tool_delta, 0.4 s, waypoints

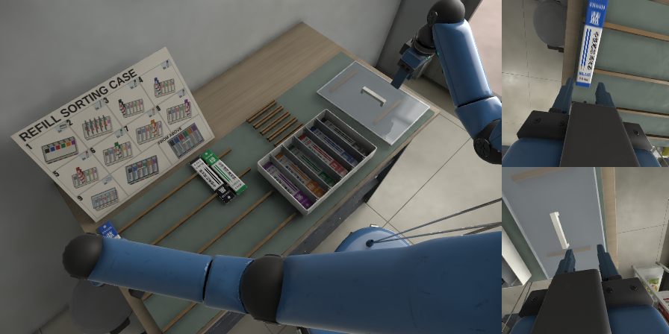R 419 722 689, -7 99 8, 76 0 65, 44. L -329 755 159, -11 99 13, 76 0 65, 44. Base. Camera 830, -4 87 48, 100 5 0

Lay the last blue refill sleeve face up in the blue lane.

R500500500 L491498541 B500500500
